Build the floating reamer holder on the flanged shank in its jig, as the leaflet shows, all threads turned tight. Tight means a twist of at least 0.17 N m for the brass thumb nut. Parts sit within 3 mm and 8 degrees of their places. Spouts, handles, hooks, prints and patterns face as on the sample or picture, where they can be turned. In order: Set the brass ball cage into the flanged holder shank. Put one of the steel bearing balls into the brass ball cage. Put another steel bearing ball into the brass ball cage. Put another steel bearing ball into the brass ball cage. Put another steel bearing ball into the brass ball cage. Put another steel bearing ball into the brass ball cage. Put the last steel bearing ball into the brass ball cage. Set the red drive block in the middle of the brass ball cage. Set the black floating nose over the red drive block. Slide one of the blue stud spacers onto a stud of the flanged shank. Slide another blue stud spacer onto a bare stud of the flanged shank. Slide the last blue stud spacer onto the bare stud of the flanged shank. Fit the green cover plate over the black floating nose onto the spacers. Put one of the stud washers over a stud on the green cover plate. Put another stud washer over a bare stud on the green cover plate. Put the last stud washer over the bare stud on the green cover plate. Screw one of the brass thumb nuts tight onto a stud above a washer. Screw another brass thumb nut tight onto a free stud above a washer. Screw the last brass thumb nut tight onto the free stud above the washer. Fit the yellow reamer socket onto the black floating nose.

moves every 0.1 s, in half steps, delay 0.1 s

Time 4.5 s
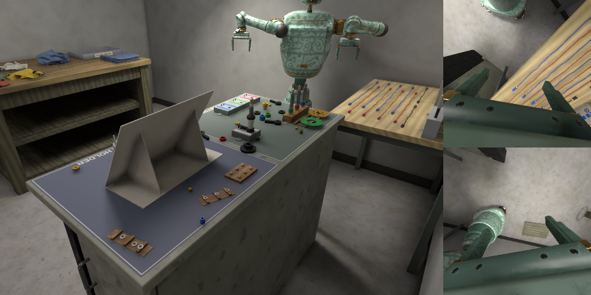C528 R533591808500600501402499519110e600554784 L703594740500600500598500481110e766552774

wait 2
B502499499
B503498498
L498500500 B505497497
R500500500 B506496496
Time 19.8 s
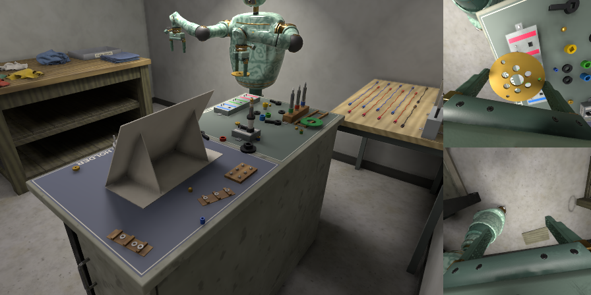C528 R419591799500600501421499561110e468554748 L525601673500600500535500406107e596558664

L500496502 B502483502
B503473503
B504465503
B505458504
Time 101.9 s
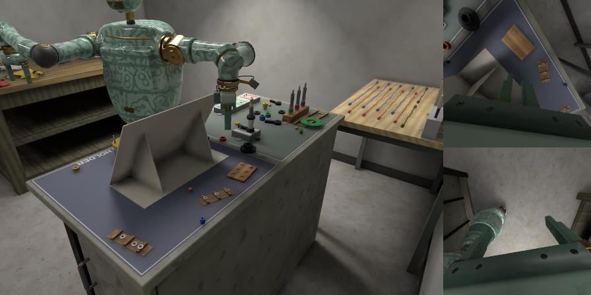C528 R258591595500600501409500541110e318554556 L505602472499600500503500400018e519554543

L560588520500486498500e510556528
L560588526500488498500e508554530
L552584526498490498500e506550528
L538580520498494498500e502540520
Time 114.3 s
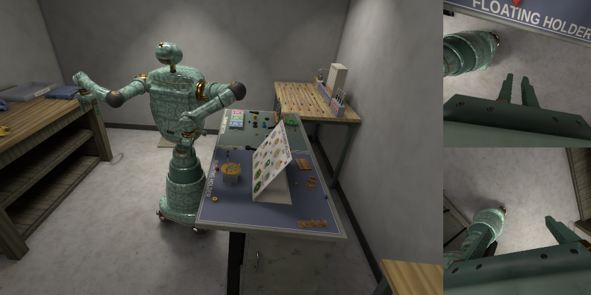C531 R286656610500600501407500537110e347619574 L459683526499600500482500402018e522595544

L573518512499538497500
L572518513498538499500
L572518513500538500500
L573518512501538498500
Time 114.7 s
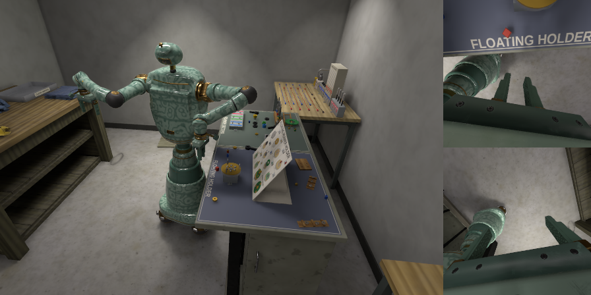C531 R286656610500600501407500537110e347619574 L475687528499600500454499411027e537604555

L572518513501538498500
L571520512500536500500
L562532511498532499500
L551542509499526497500
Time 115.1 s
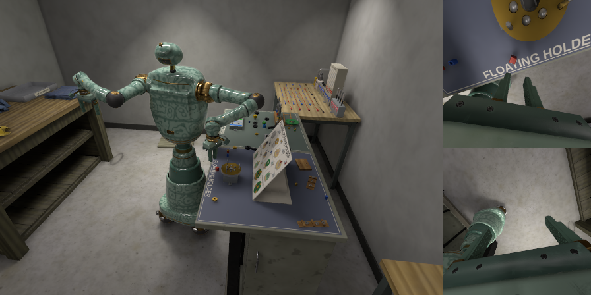C531 R286656610500600501407500537110e347619574 L488691530499600500434499425027e547616567

L530540505499514497500
L511534502
L500518500
L500504500500500500500
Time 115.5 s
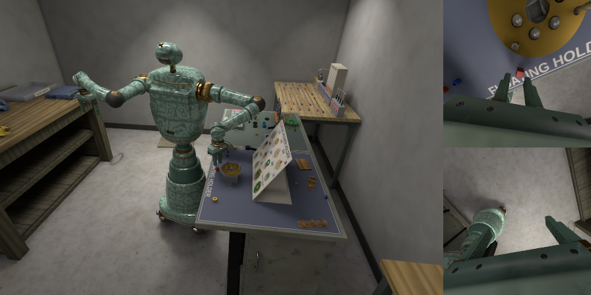C531 R286656610500600501407499537110e347619574 L494699531500600500428500431027e550623572

hold
hold
L498508496500502500500
L495516490
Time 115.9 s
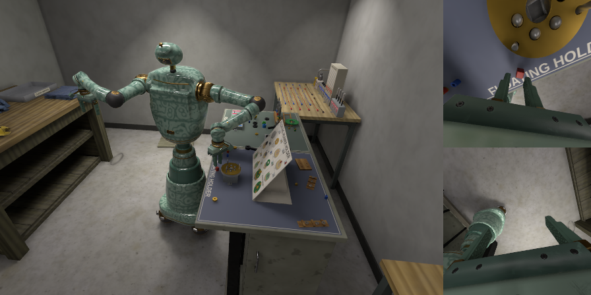C531 R286656610500600501407499537110e347619574 L493700531500600500427499432027e549621571

L495520492500502500500
L498520496500502500500
L500518500
L499512502
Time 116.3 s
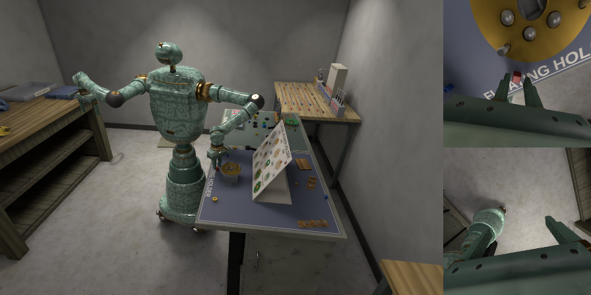C531 R286656610500600501407499537110e347619574 L493704529500600500426500433027e546616566

L499506502
hold
hold
L502498501500500500473
hold
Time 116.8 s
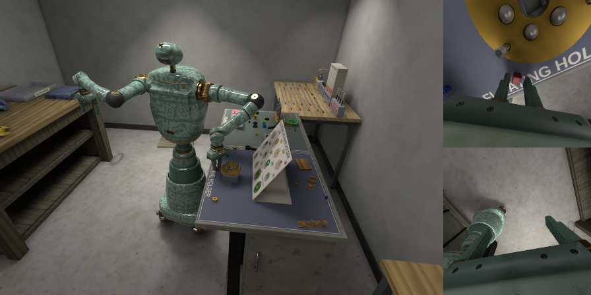C531 R286656610500600501407499537110e347619574 L493705530500600500426500433027e546616565

L500500500
hold
hold
hold
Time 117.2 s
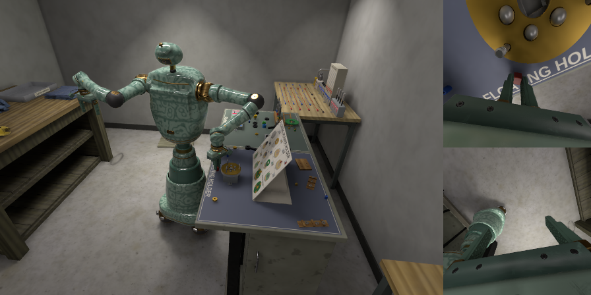C531 R286656610500600501407499537110e347619574 L493705530500600500426500433015e546616565

L500488500
L500470500
L500448500
L502428501500498500500
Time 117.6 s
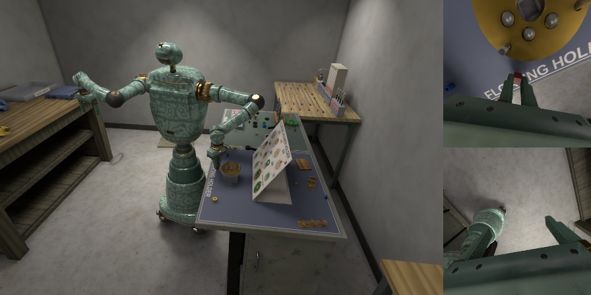C531 R286656610500600501407499537110e347619574 L493699529500600500426499433015e548619569

L511416502501488498500e517534537
L521412501501478498500e511526531
L530418498501470498500e509520527
L534428491501466498500e507512519
